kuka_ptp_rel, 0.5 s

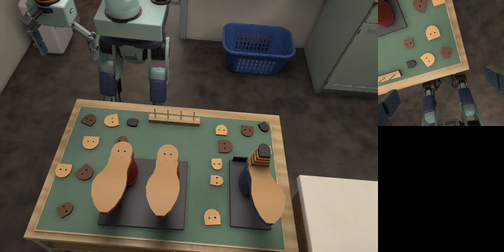R joints 18 6 12 109 -1 65 -6, 430 -53 345, 0 0 -100, 0 -100 0, 138. Torso joints 413. Base. Camera 1053 334 932, -58 -2 -82, -10 99 5

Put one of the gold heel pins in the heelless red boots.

PTP_REL {A1 0.01, A2 0.27, A3 -0.02, A4 -0.22, A5 -0.03, A6 0.03, A7 -0.03}
SET_base({forward 13.7, left -2.9, turn_left 1.89})
